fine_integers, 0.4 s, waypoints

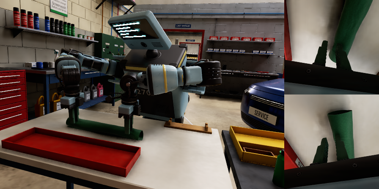R 540 -204 48, -11 -2 -99, -99 -13 11, 18. L 511 69 49, -11 -3 -99, -99 -13 11, 20. Base. Camera 1201 439 354, -89 -41 -19, -43 90 6
54040,-20419,4758,22959,-20140,-1106,1778,51097,6929,4932,22902,-20082,-989,1964,0,0,0

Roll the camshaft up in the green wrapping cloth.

54013,-20488,6616,23595,-20686,-20,1776,51018,6964,6700,23479,-20624,-25,1979,15,5,-1
